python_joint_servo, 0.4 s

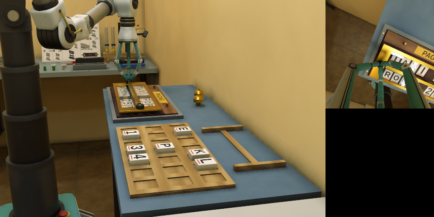R joints 12 -15 -46 90 -1 -109 154, 403 128 57, 0 1 -100, -28 -96 -1, 5, tips 0 -8 199, 8 5 199, -6 7 199. Torso joints 525. Base. Camera 26 -1263 360, 34 90 -29, 94 -35 0
arm.servo_j([0.217, -0.256, -0.801, 1.570, -0.014, -1.901, 2.681])
arm.gripper.move(0.005)
arm.move_thumb(0.000, -0.008, 0.199)
arm.move_index(0.008, 0.005, 0.199)
arm.move_middle(-0.006, 0.007, 0.199)
torso.move(0.525)
base.move(0.000, 0.000, 0.000)

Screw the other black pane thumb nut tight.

arm.servo_j([0.201, -0.272, -0.782, 1.583, -0.050, -1.918, 2.748])
arm.gripper.move(0.007)
arm.move_thumb(0.000, -0.009, 0.199)
arm.move_index(0.009, 0.005, 0.200)
arm.move_middle(-0.008, 0.005, 0.200)
